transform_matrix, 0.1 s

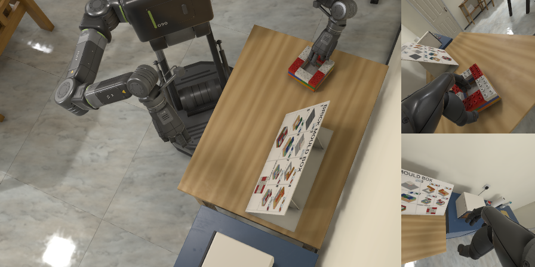R 510 -81 448, 0 0 -100, 97 26 0, 54, tips 15 12 124, 23 81 125, 6 81 125, -10 40 66, -22 39 59. L 231 495 78, 0 0 -100, -56 83 0, 54, tips 15 -12 124, 24 -81 125, 6 -80 125, -10 -41 61, -22 -40 56. Base. Camera 1061 42 1801, -36 -4 -93, 27 95 -15
right matrix: -0.258 0.966 0.001 0.510 0.966 0.258 -0.004 -0.081 -0.004 -0.001 -1.000 0.448; gripper: 0.054; thumb: 0.015 0.012 0.124; index: 0.023 0.081 0.125; middle: 0.006 0.081 0.125; ring: -0.010 0.040 0.066; little: -0.022 0.039 0.059
left matrix: -0.830 -0.558 0.000 0.231 -0.558 0.830 -0.001 0.495 0.000 -0.001 -1.000 0.078; gripper: 0.054; thumb: 0.015 -0.012 0.124; index: 0.024 -0.081 0.125; middle: 0.006 -0.080 0.125; ring: -0.010 -0.041 0.061; little: -0.022 -0.040 0.056
base: 0.000 0.000 0.000

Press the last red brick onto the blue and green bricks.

right matrix: -0.258 0.966 0.001 0.510 0.966 0.258 -0.005 -0.081 -0.005 -0.001 -1.000 0.447; index: 0.024 0.082 0.125; little: -0.022 0.040 0.059
left matrix: -0.778 -0.628 0.001 0.247 -0.628 0.778 -0.002 0.520 0.000 -0.002 -1.000 0.106; middle: 0.006 -0.081 0.126; ring: -0.010 -0.041 0.063; little: -0.021 -0.039 0.059
